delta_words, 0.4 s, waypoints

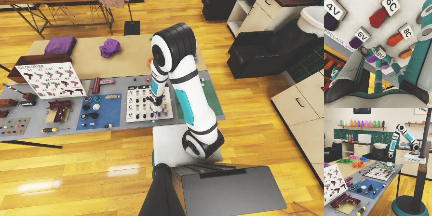R -30 843 369, 1 100 0, 100 -1 -1, 23, tips 0 -14 148, 111 -36 130, 12 20 147, -10 18 146, -111 -36 130. Base. Camera 1687, 0 90 43, 100 0 0

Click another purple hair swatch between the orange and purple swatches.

R down 12 tipaway 0 close 15t500526484i501500499m490481489r509481488l500500500 B500500500
